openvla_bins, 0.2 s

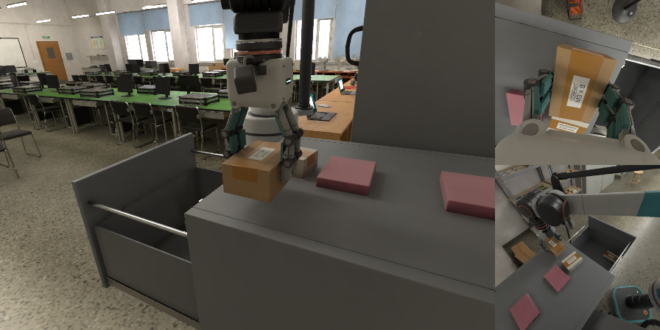R 24 -4 461, 5 92 40, -88 -15 44, 79. Camera 569, -3 -92 -38

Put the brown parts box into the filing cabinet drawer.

123 117 127 128 128 128 162
